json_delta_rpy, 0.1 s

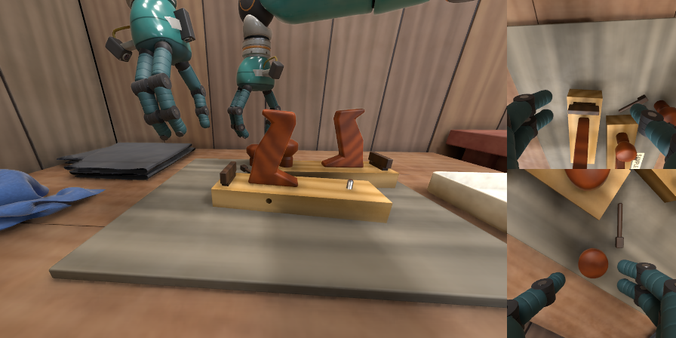R 613 -55 100, 0 0 -100, -47 88 0, 56, tips 0 -37 145, 12 36 146, -12 36 147. L 477 63 131, -5 -20 -98, 97 -25 0, 84, tips 0 51 146, 12 -50 147, -12 -50 146. Base. Head -5 20. Camera 189 -9 155, 94 -9 -34, -10 -100 0

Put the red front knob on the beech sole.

{"right": {"position": {"x": -0.4, "y": 0.5, "z": -4.1}}}
